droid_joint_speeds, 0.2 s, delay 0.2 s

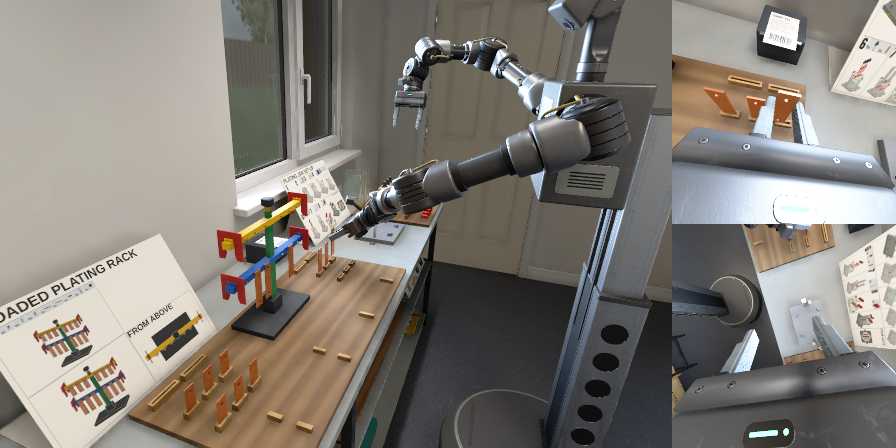R joints 130 44 -125 86 -68 44 50, 561 -340 476, 3 38 -92, 100 -8 0, 76. L joints 64 2 -100 60 -16 -55 113, 718 -2 126, 81 -1 -58, -1 -100 0, 25. Torso joints 850. Base. Camera 260 1186 654, 33 -87 -36, -93 -36 1

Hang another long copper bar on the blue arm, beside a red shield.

[0.00, 0.01, -0.01, 0.00, 0.00, 0.00, -0.01, 0.31, -0.02, 0.64, 0.29, 0.66, -0.47, 0.04, 0.14, 1.00, 0.000, 0.000, 0.000, 0.00]
